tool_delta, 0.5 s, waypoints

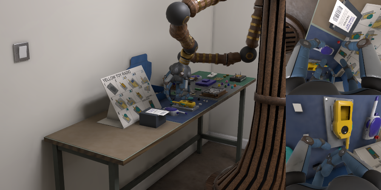R 223 748 2421, -14 93 -33, -98 -19 -12, 61, tips 0 -24 163, -27 0 109, 0 56 181, 16 0 140. L 164 615 2157, -34 94 9, -72 -20 -67, 80, tips 0 50 179, 50 0 179, 0 -50 179, -50 0 179. Base. Camera 783, 0 28 96, 100 1 0

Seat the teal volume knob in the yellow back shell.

R498467497501496489523t500500500i501500504m500523498r509500485 L500500500500500500499t500499500i500500500m500500500r500500500 B500500500
